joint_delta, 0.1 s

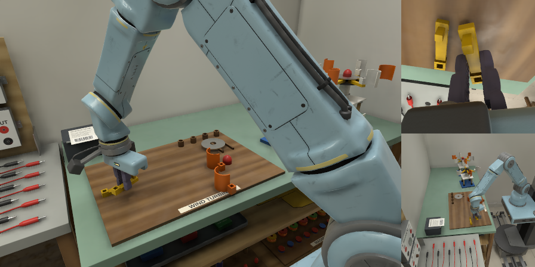R joints -28 36 -4 105 -9 45 74, 514 212 54, 1 -1 -100, -90 -45 0, 13. Torso joints 504. Base. Camera -38 291 417, 80 -43 -42, -48 -87 -3

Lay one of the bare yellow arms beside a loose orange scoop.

R559450540566470482361494 B500500500
